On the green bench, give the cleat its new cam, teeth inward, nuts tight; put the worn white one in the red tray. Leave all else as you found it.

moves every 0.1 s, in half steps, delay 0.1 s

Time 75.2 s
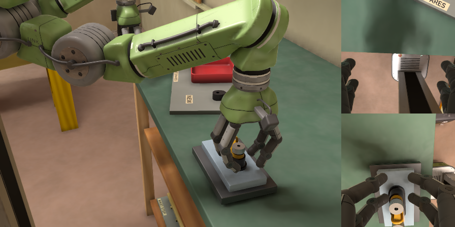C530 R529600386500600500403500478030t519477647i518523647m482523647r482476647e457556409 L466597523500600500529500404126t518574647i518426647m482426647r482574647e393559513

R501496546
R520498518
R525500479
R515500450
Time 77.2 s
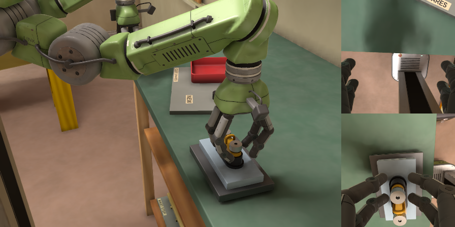C530 R530600390500600500403500477030t519477647i518523647m482523647r482477647e458557410 L466598524500600500529500404126t518574647i518426647m482426647r482574647e394559514

R502500480
R498498492
hold
hold
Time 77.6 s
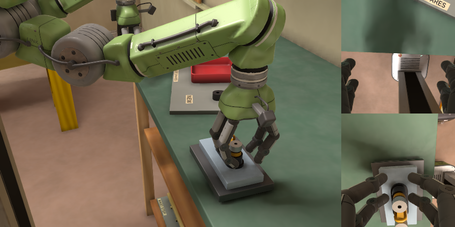C530 R530601388500600500403500477030t519477647i518523647m482523647r482477647e459557409 L466597523500600500529500404126t518574647i518426647m482426647r482574647e393559514

hold
hold
R500500500
R500500500
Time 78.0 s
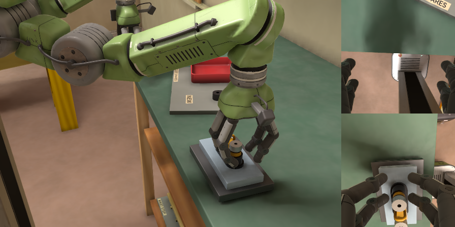C530 R531601388500600500403500477030t519477647i518523647m482523647r482477647e459557409 L466597524500600500529500404126t518574647i518426647m482426647r482574647e394559514

hold
hold
R491494524500496500500
R487492545500492500500
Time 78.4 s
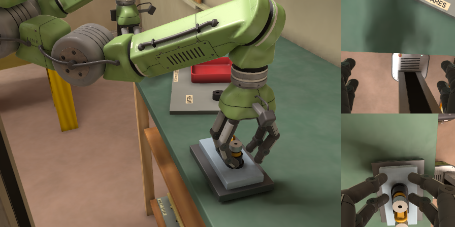C530 R530600390500600500403500476030t519477647i518523647m482523647r482477647e458557410 L466597523500600500529500404126t518574647i518426647m482426647r482574647e394559514

R493494536500494500500
R504496511
R512498477
R513500451
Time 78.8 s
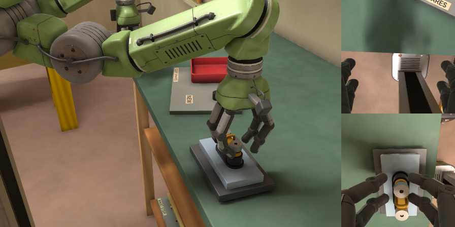C530 R531600392500600500403500474030t519477647i518523647m482523647r482477647e459556411 L466597524500600500529500404126t518574647i518426647m482426647r482574647e394559514

R497500460
R479498484
R471498522
R479496547
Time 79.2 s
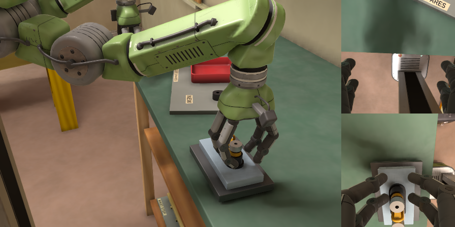C530 R529600389500600500403500474030t519477647i518523647m482523647r482477647e457556410 L466597523500600500529500404126t518574647i518426647m482426647r482574647e394559513

R499498542
R517498518
R523498480
R517500453
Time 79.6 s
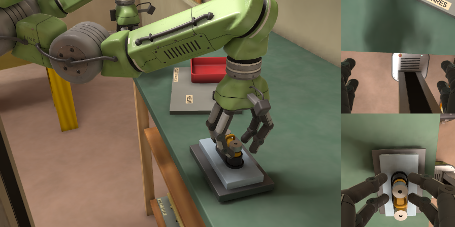C530 R531600393500600500403500474030t519477647i518523647m482523647r482477647e459556411 L466597524500600500529500404126t518574647i518426647m482426647r482574647e394559514

R496500458
R478498483
R471498522
R477496548
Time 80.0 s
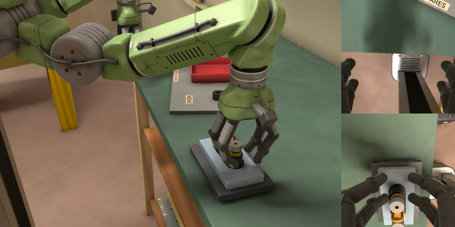C530 R529600389500600500403500474030t519477647i518523647m482523647r482476647e457556410 L466597523500600500529500404126t518574647i518426647m482426647r482574647e393559514

R499498542
R517498518
R524498481
R517502453
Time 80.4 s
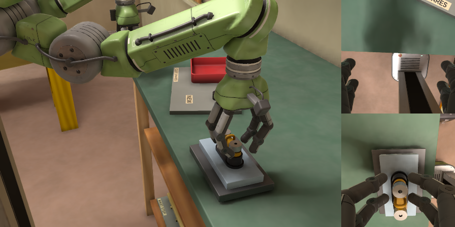C530 R531600393500600500403500474030t519477647i518523647m482523647r482477647e459556411 L466598524500600500529500404126t518574647i518426647m482426647r482574647e394559514

R502502460
R489502485
R485502511
R486498524
